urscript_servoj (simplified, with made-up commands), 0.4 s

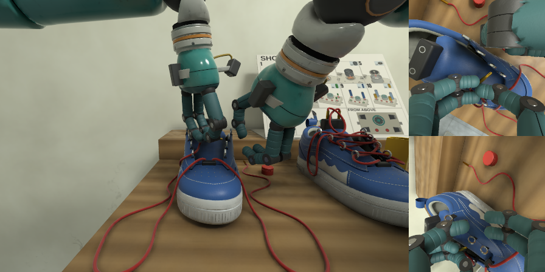R joints 101 65 -71 136 -134 77 72, 501 -74 87, 63 25 -74, -63 -39 -67, 18, tips 0 -18 130, 12 17 131, -12 17 131. L joints 111 44 -65 103 -95 88 -71, 499 -4 93, 15 -14 -98, -90 -44 -8, 0, tips 0 7 129, 12 -5 131, -12 -3 130. Torso joints 377. Base. Head 0 10. Camera 187 0 157, 98 0 -17, 0 -100 0
right: servoj([1.7652, 1.1344, -1.2348, 2.3806, -2.3350, 1.3394, 1.2491])
right: rq_move(218)
right: set_thumb([0.000, -0.018, 0.130])
right: set_index([0.012, 0.017, 0.131])
right: set_middle([-0.012, 0.017, 0.131])
left: servoj([1.9295, 0.7729, -1.1404, 1.8054, -1.6664, 1.5440, -1.2443])
left: rq_move(255)
left: set_thumb([0.000, 0.007, 0.129])
left: set_index([0.012, -0.005, 0.131])
left: set_middle([-0.012, -0.003, 0.130])
set_torso([0.377])
set_base([0.000, 0.000, 0.0000])
set_head([-0.0004, 0.1746])

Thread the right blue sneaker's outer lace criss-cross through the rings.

right: servoj([1.7662, 1.1332, -1.2363, 2.3804, -2.3358, 1.3396, 1.2503])
left: servoj([2.0043, 0.6675, -1.2094, 1.7072, -1.6584, 1.6770, -1.0771])
left: set_thumb([0.000, 0.005, 0.128])
left: set_index([0.012, -0.003, 0.130])
left: set_middle([-0.012, -0.001, 0.129])
set_head([0.0019, 0.1752])
